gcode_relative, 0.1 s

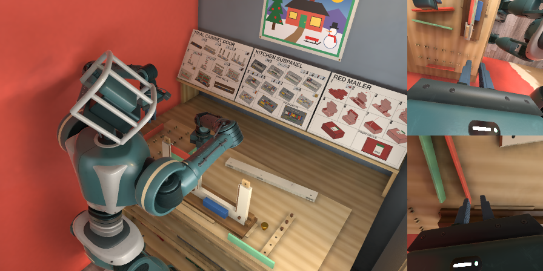R 506 -2 119, 1 -1 -100, 25 -97 1, 24. L 322 135 365, 0 0 -100, -100 -1 0, 18. Base. Camera -441 -744 1154, 63 49 -61, 63 -77 3

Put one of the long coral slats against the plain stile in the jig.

T1 G91 G1 X6.3 Y12.9 Z-9.5 A0.0 B0.6 C0.6 S24.3
